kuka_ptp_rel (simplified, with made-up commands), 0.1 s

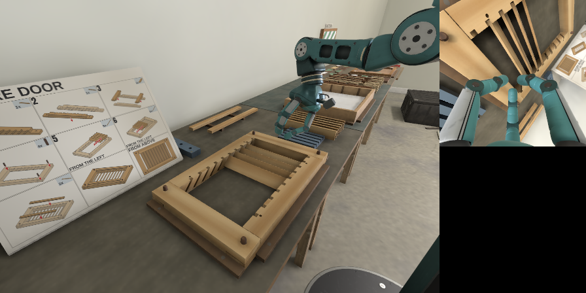R joints 51 18 72 6 -112 -53, 385 -224 80, 51 32 -80, 86 -17 48, 20, tips 0 -18 153, 16 9 153, -16 9 153. Torso joints 835. Base. Camera 475 393 357, 15 -86 -48, -99 -16 -2

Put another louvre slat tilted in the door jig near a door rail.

PTP_REL {A1 -0.14, A2 -0.46, A3 2.14, A4 -4.03, A5 -0.04, A6 -0.10}
GRIP(19.9)
